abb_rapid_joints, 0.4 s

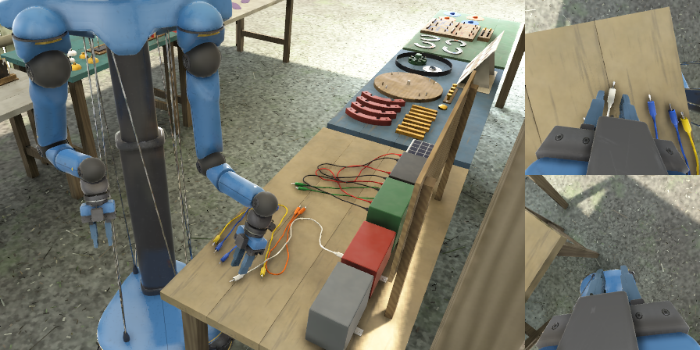R joints -28 -31 139 -11 -87 27, 309 -142 117, 40 0 -91, 0 -100 0, 30. L joints 20 -1 104 24 -101 -83, 443 253 53, 15 -37 -92, -93 -37 0, 30. Torso joints 773. Base. Camera 1398 28 1079, -79 24 -57, 26 96 4
T_ROB_R: MoveAbsJ [-28.1,-31.1,139.4,-11.1,-87.1,26.6], vmax, fine, tool0;
T_ROB_R: g_MoveTo 30.0;
T_ROB_L: MoveAbsJ [20.1,-0.8,103.5,24.2,-100.7,-83.2], vmax, fine, tool0;
T_ROB_L: g_MoveTo 30.4;
Set_torso [772.8];
Set_base [0.0,0.0,0.0];

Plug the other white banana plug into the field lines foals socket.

T_ROB_R: MoveAbsJ [-28.0,-31.1,139.4,-11.1,-87.0,26.5], vmax, fine, tool0;
T_ROB_L: MoveAbsJ [20.0,-0.9,97.1,23.9,-95.0,-86.4], vmax, fine, tool0;
T_ROB_L: g_MoveTo 0.4;
